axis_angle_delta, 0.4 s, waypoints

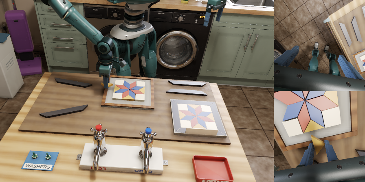R 234 -421 865, 0 0 -100, 68 -73 0, 30. L 416 148 1110, 0 0 -100, 0 -100 0, 110. Base. Camera 981 -984 1546, -54 57 -61, 69 72 5

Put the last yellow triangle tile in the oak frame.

right position: 2.4 9.0 0.0; rotation: 0.11 -0.09 0.99 0.5; gripper: 2.6
left position: 0.0 0.0 0.0
base: 0.0 0.0 0.0
